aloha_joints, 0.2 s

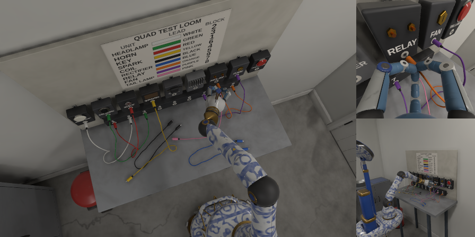R joints 5 32 17 92 -99 47 -129, 737 -83 185, 73 -56 -38, -68 -60 -42, 0, tips 0 -6 131, 9 3 134, -8 4 134. Torso joints 477. Base. Camera 325 255 1225, 30 -10 -95, -31 -95 0
[0.096, 0.558, 0.295, 1.606, -1.728, 0.819, -2.248, 0.00, 0.000, -0.006, 0.131, 0.009, 0.003, 0.134, -0.008, 0.004, 0.134, 0.477, 0.000, 0.000, 0.000]

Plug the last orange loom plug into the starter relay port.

[0.092, 0.577, 0.295, 1.574, -1.710, 0.824, -2.272, 0.11, 0.000, 0.009, 0.119, -0.016, -0.010, 0.108, 0.017, -0.010, 0.108, 0.477, 0.000, 0.000, 0.000]
